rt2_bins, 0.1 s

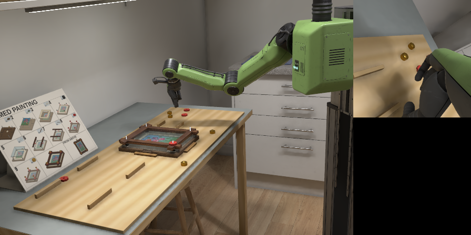R 475 -540 101, -16 10 -98, -10 -99 -9, 27, tips 16 18 107, 16 76 107, 6 43 74, -10 40 66. Base. Camera 817 1322 648, -17 -94 -30, -98 20 -7

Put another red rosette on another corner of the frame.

0 124 117 126 127 126 114 183 128 128 128 128 128 128 128 128 128 128 128 128 128 128 128
